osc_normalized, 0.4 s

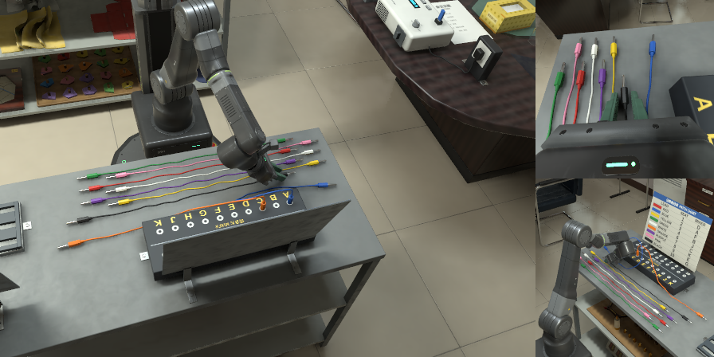R 539 233 18, -2 72 -69, 100 2 0, 23. Base. Camera 1375 -250 1232, -54 29 -79, 33 94 12

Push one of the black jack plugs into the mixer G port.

[0.000, 0.000, 0.000, 0.000, 0.000, 0.000, 1.00, 0.000, 0.000, 0.000]
